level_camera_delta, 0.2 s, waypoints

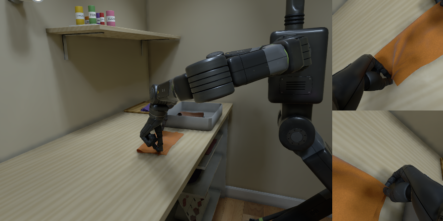R -26 369 1140, 10 99 -11, -92 13 37, 0, tips 16 49 122, 16 63 124, 7 45 62, -10 43 56, -22 42 51. L -32 363 875, 36 93 -6, 85 -35 -40, 0, tips 15 -44 125, 16 -57 126, 7 -45 62, -10 -43 56, -22 -42 51. Base. Camera 1191, 0 24 97, 100 2 0

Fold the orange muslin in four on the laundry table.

R500500500500500500501t501515493i502485495m500500501r500499500l500500500 L498506500500500499501t502481493i503517493m500500501r500500500l500500500 B500500500
